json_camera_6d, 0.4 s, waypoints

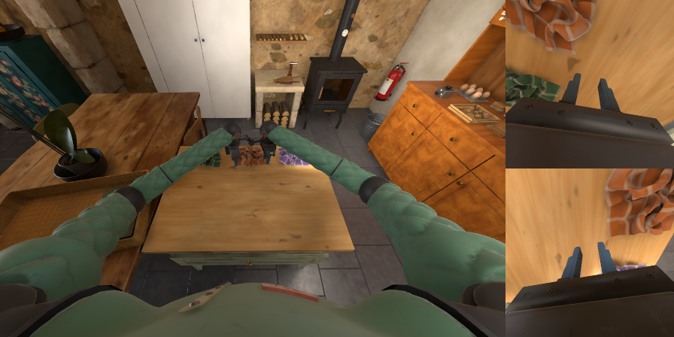R 77 -50 980, 0 64 77, -29 -74 61, 30. L -99 -40 970, 0 64 77, 29 74 -61, 34. Base. Head 0 50. Camera 1608, 0 -64 -77
{"right": {"position": [0.077, -0.050, 0.980], "rotation": [-0.958, 0.218, -0.187, -0.287, -0.736, 0.613], "gripper": 0.030}, "left": {"position": [-0.099, -0.040, 0.970], "rotation": [0.957, -0.221, 0.187, 0.289, 0.736, -0.612], "gripper": 0.034}, "base": [0.000, 0.000, 0.000], "head": [-0.002, 0.872]}

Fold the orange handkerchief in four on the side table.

{"right": {"position": [0.067, -0.073, 1.068], "rotation": [-0.958, 0.219, -0.185, -0.287, -0.740, 0.608], "gripper": 0.030}, "left": {"position": [-0.089, -0.060, 1.058], "rotation": [0.960, -0.216, 0.180, 0.281, 0.743, -0.608], "gripper": 0.031}, "base": [0.000, 0.000, 0.000], "head": [-0.002, 0.872]}
